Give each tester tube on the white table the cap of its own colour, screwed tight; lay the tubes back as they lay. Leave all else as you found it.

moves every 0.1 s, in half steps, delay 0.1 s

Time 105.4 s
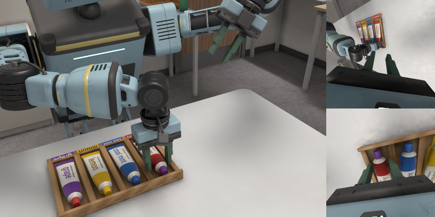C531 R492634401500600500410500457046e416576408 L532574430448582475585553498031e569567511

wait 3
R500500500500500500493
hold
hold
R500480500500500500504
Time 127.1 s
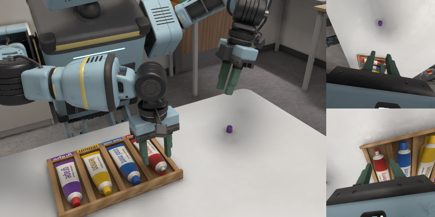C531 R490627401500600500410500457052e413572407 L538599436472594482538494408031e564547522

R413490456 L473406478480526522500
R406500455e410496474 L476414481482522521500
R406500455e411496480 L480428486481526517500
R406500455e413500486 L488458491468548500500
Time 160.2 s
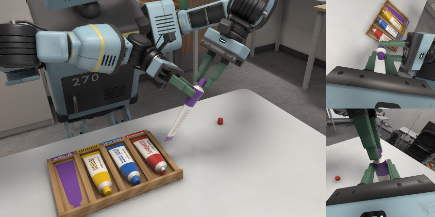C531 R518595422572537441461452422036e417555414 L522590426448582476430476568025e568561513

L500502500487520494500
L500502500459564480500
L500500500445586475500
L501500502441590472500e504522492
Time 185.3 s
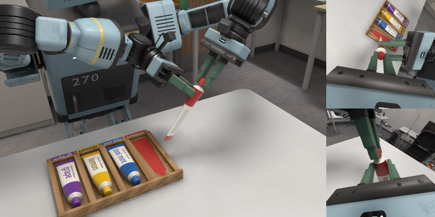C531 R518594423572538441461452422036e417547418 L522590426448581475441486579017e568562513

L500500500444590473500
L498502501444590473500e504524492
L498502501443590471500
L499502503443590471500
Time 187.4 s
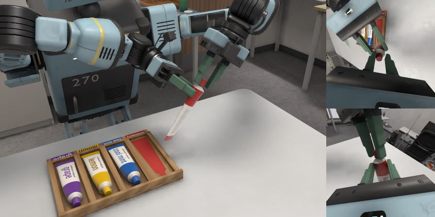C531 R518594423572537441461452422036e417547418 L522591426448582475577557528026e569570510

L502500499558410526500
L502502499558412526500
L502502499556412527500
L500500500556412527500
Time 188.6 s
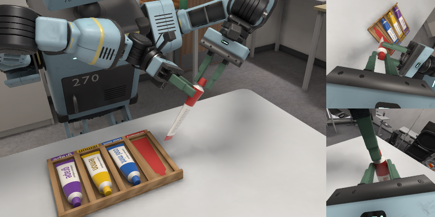C531 R518594423572537441461452422036e417547418 L522591426448582475418461543024e567558514

L500500500556412527500
L500500500556412527500
L500500500556412527500
L500500500556412527500e491478503
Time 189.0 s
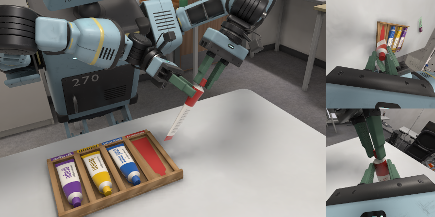C531 R518594422572537441461452422036e417547418 L522591426448582475425442467025e565552515

L500500500558412526500
L500500500558412526500
L500498500556412527500
L500500500554416526500
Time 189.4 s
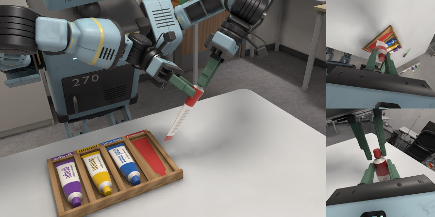C531 R518594423572537441461452422036e417547418 L522591426448582475477459412024e563547516

L500500500539440520500e496492499
L500500500518472509484e508516499
L500500500487520494500e520538497
L499500503459564480500
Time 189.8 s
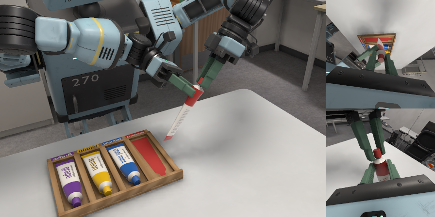C531 R518594423572537441461452422036e417547418 L522591426448582475523485404018e562545516

L501500502445584475500
L499502503444588473500
L499502503443590471500
L499502503443590471500
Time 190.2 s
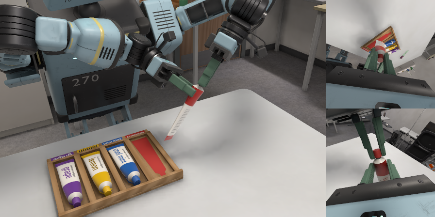C531 R518594423572537442462452421036e417547418 L522591426448581474469454417017e565552515

L501502502444590473500e511532494
L501502504444590473500
L501502504444590473500
L501502504443590471500
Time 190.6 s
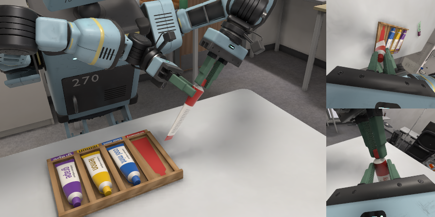C531 R518594423572538442462452421036e417548418 L522591425448581474421442478017e567558514

L501502504443590471500
L503502503443590471500
L503504503443588471500
L505504502443588471500
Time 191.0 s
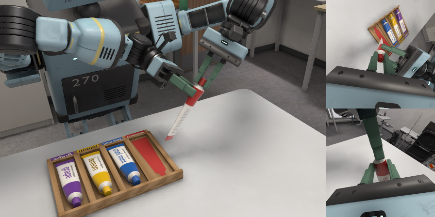C531 R519594423572538442462451421036e417547418 L521590425448581475422466552017e568561513

L506504504443588471500
L505504502443588471500
L505504502443588471500
L505502502443588471500
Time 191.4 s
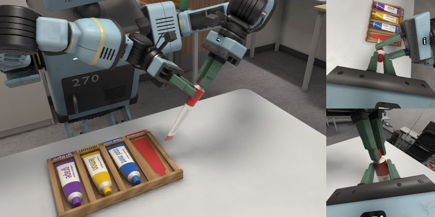C531 R519595423572538442462451421036e417548418 L521591426447581475469509595017e569565512

L507504502443588471500e503524490
L507504502443588471500
L506504500443588471500
L504502501443584471500
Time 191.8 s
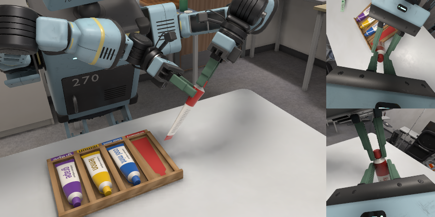C531 R519594423572538442462452421036e417547418 L521591426447581475535547581017e569569510

L504502501454568478500
L504502501469546483500
L506502500484524491500
hold
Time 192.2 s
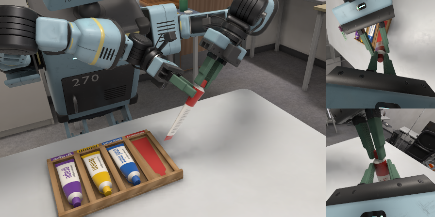C531 R519594423572538441461452421036e417548418 L521591426447581475573558536017e570572510

hold
hold
L504500501484524491500e499492504
L504500501469548483500
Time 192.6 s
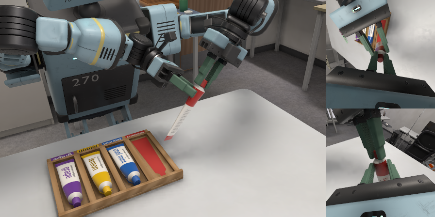C531 R519594423572538441461452421036e417548418 L521591426447581475575558532017e570572509

L504500501461558480500
L504500501462556482500
L504502501467550484500
L503502501474540486500
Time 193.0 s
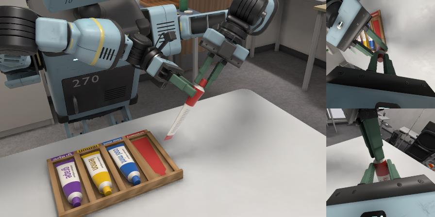C531 R519594423572537441461452422036e417548418 L521591426448581475585551487017e570572509

L502500499484522491500e501508496
L502500499494508496500
hold
hold
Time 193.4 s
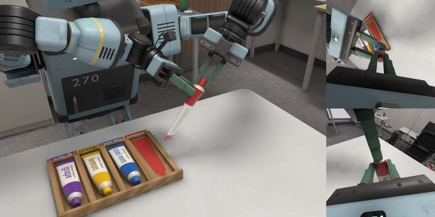C531 R518594423572537441461452422036e417547418 L521591426448581475583543465017e570573509

L503500501522464509510
L503500501548428521508
L500498500556414527500e499486503
L500500500556412527500
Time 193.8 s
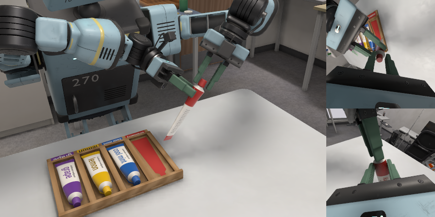C531 R518594423572537441461452422036e417547418 L522591426448582475585553495025e570572510

L500500500558412526500
L500500500558412526500
L502500499558412526500
L500500500555416525500e498484505
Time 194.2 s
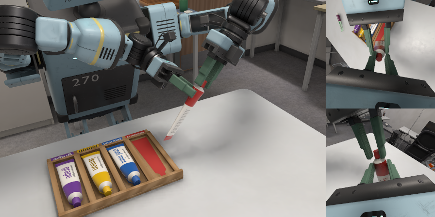C531 R518594423572537441461452422036e417547418 L522591426448582475553554566025e569568511

L500500500540438518500
L500500500520468508484
L500498500494510496500
L501502502475542488500
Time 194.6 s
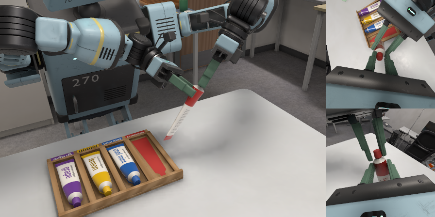C531 R518594423572537442461452421036e417548418 L522591425448582475510535593017e569565512

L501502502464556483500
L501502504462558482500
L501502504467552484500e502516495
L501502504474542486500
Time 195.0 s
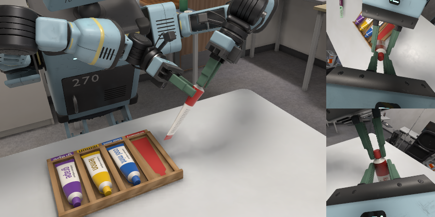C531 R518594423572537442462452421036e417547418 L522591425448581474543551574017e569567511

L501502502486526490500
hold
hold
L501502504
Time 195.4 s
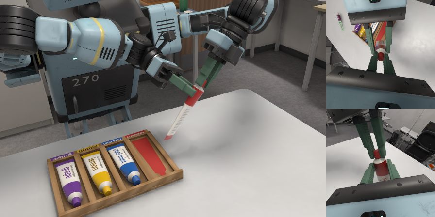C531 R518594423572537442462452421036e417547418 L522591425448582474560556558017e569569510

L501502504497506499500
L501502504485526493500
L501502504471548485500
L501502504464558481500
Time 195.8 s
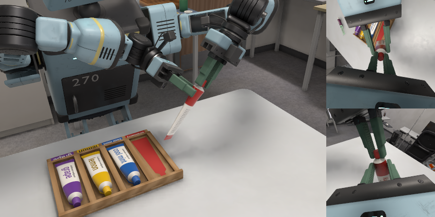C531 R518594423572538442462452421036e417547418 L522591425448581474567558546017e569569511

L501504504464558481500
L501504504468552481500
L501502504476542485500e501512496
L501502504486526490500
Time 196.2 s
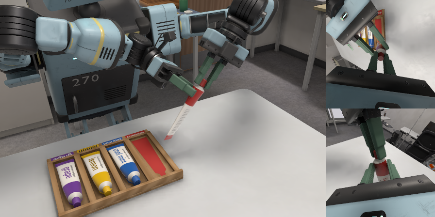C531 R519594423572537442462452421036e417547418 L522591425448581474584554502017e570571510

hold
hold
L503504503484528491500
L503504503469552483500
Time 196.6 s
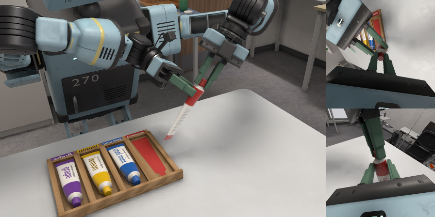C531 R519594423572537442462452421036e417548418 L521591425448581474585552492017e570572509

L503504503476540485500
L503504503491516493500
hold
hold
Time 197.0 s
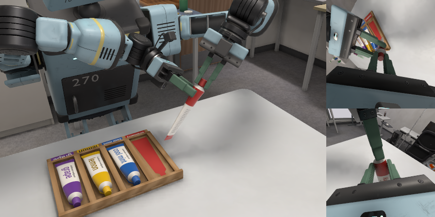C531 R519594423572538442462452421036e417548418 L521591425447581474583543466017e570573509

L500500500500500500500
hold
hold
hold
L500500500500500500500
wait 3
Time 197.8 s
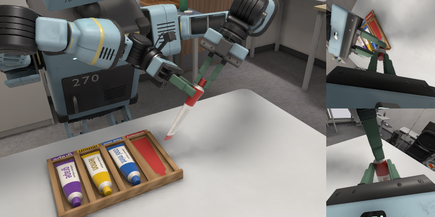C531 R518594423572537442461452421036e417547418 L521591425447580474583544467017e570573509

L501500502504498499510
L501502504521472505508
L502504506539444514500
L501502504548428521500
L503500501550424523500
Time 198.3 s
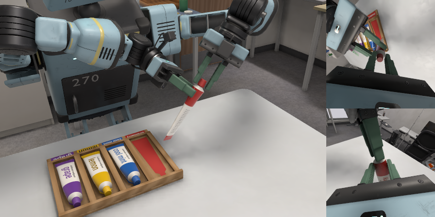C531 R518594422572537441461452422036e417547418 L522591426448582475585551491025e570571510

L500500500551422525500e498488501
L500500500550422523500
L500500500548422523500
L502500499548422523500
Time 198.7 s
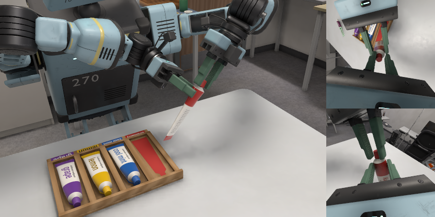C531 R518594422572537441461452422036e417548418 L522591426448582475562556555025e569568511

L502500499550424523500
L500500500551424525500e497490499
L500500500550422523500
L500500500548426521500
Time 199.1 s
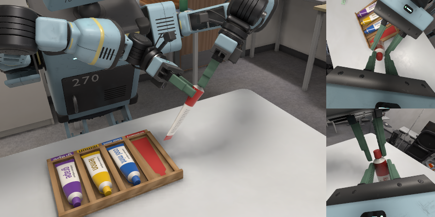C531 R518594423572537441461452422036e417547418 L522591426448582475509534593025e569565512

L498500501536446517500
L498500501518474509484
L500500500490516495500
L500500500464554483500
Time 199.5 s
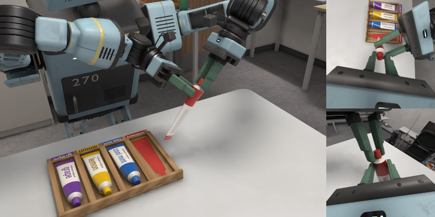C531 R518594423572537441461452422036e417547418 L522591426448582475469509595024e568562512

L499502503452574479500
L499500503452578477500
L499502503451578475500
L499500503452576477500e504524492
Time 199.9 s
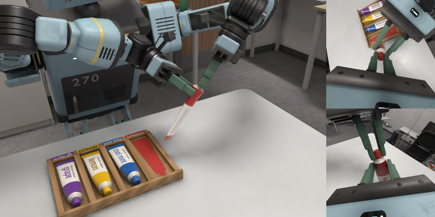C531 R518594423572537442461452421036e417547418 L522591425448582475515538591017e569565512

L499502504462562482500
L501502504472546486500
L501502504485526493500
hold
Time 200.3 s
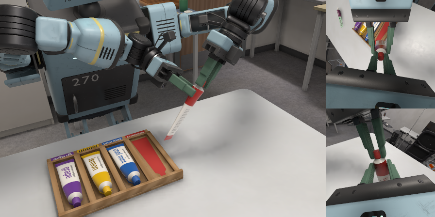C531 R518594423572538442462452421036e417547418 L522591425448581474556555561017e569568511

L499502504499504498500
hold
L500500500500500500500
hold
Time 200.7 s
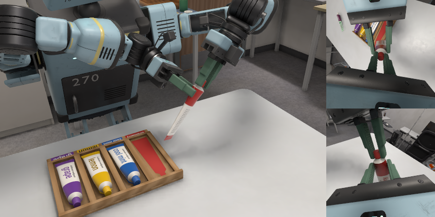C531 R518594423572538442462452421036e417547418 L522591425448581474560556557017e569569511

hold
hold
L500500500500500500500
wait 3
L501500502504496501510
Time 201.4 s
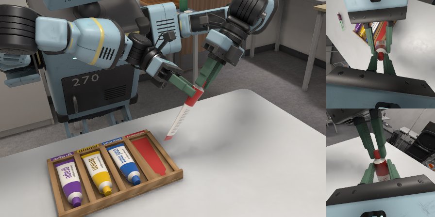C531 R518594423572537442461452421036e417547418 L522591425448581474559556558017e569569510

L499502504522472507508
L500502506538444518500
L499500504546428522500
L501500502550424523500
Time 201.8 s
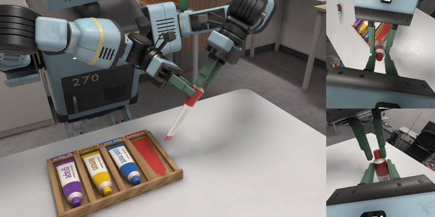C531 R518594422572537441461452422036e417547418 L521591425448582475541550576025e569567511

L500500500551424525500e498486505
L502500499551422525500
L502500499550422523500
L500498500550424523500
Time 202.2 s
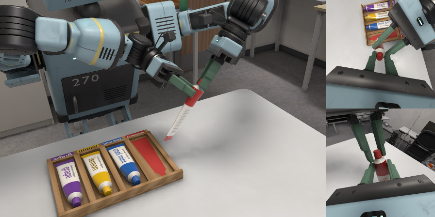C531 R518594422572537441461452422036e417547418 L522591426448581475483519597025e569563512

L498500501548424523500e498486505
L500500500550424523500
L500500500551424525500
L498498501547426524500
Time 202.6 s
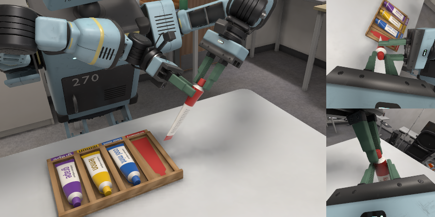C531 R518594423572537441461452422036e417547418 L522591426448582475434480572025e568560513

L498500501535444515500
L500500500518472509484
L500500500490516495500
L502502499464554483500e507522495
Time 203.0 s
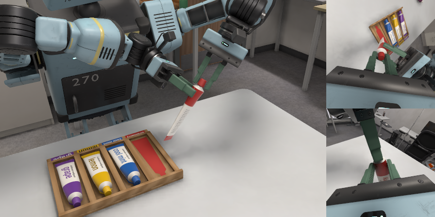C531 R518594423572537441461452422036e417547418 L521591426448582475416457533018e567556514

L500500500452574477500
L501500502452576477500
L500500500452576477500
L498500501454574478500
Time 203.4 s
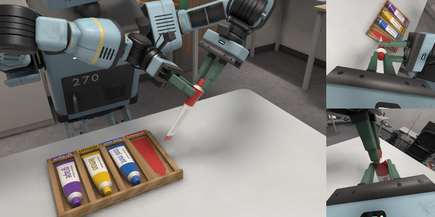C531 R518594423572537441461452422036e417547418 L522591426448582475438485577017e568560513

L499500503462560482500
L499500503472544486500
L499500503485524493500
hold
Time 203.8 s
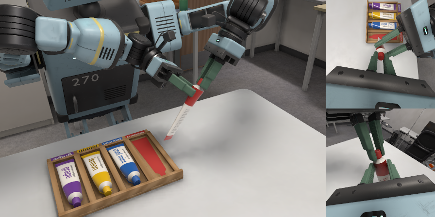C531 R518594423572537442461452421036e417547418 L522591426448582475478516596017e569563512

hold
L499500503484528491500
L499500503469550485500
L499502503477538489500
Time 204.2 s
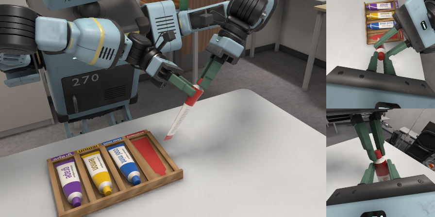C531 R518594423572537442461452421036e417547418 L522591425448582475489523597017e569563512

hold
hold
hold
L499500504482532490500e502516495
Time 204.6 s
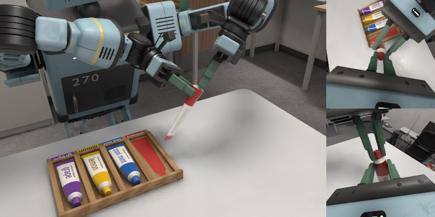C531 R518594423572537442461452421036e417547418 L522591425448582474507534594017e569564512

L499500504461562480500
L499502503454576478500
L499500503453576476500
L499502504452576477500
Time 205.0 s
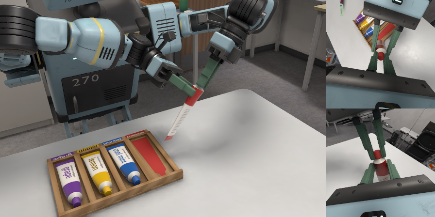C531 R518594423572537442462452421036e417547418 L522591425448582474542551575017e569568511

L499502504454574478500
L501502504464562481500
L501502504473546484500
L501504504484528491500
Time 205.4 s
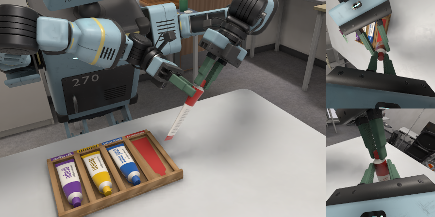C531 R518594423572537441461451422036e417547418 L521591425448581475577558526017e569570510

hold
hold
L501502504
L500500500500500500500
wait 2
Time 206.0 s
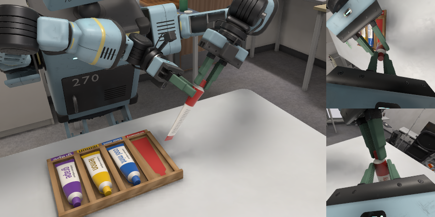C531 R518594423572537441461451422036e417547418 L521591425447581475581557514017e569570510

hold
L500500500500500500500
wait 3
L501500502500500500514
hold
hold
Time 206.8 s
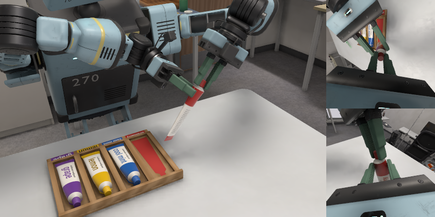C531 R518594423571537441461451422036e417547418 L521591425447581475581557514021e569570510

hold
hold
L506492504499502498500
L517478511499504496500
L529458517
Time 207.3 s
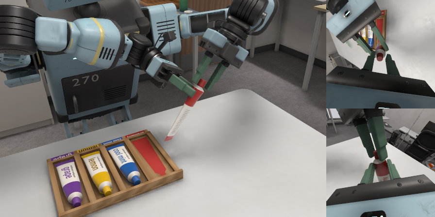C531 R518594423572537441461452422036e417547418 L522591425448581475581557514031e569570510

L539440520
R498500494506506504500 L541434520
R493504486518514509500 L534442518
R490504478525518510500 L521462512
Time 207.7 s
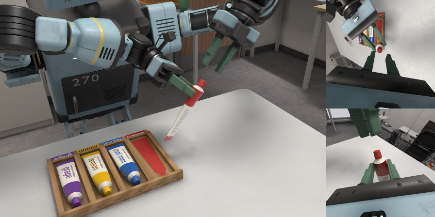C531 R518594422570539441460453421036e417547418 L529579429448582475582556512031e569566512

R487506475527522512500 L510484503
R487508475529522511500
R486512477529522511500
R483512476527522512500
